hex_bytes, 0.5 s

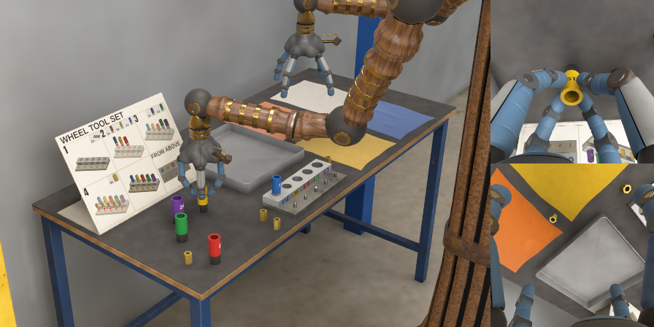R 193 928 2306, 0 100 0, -63 0 -78, 195, tips 0 -110 179, 109 0 179, 0 109 179, -109 0 179. L -131 1096 1878, 0 100 0, 4 0 -100, 23, tips 0 22 179, 23 0 179, 0 -21 178, -20 0 179. Base. Camera 1166, 0 47 88, 100 0 0

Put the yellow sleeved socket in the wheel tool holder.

8008008008008008000008008008008008008008008008008008008008207EE53F800800800F558007DF7E27D17F37DA7F48297DE8317FE7D0800800800
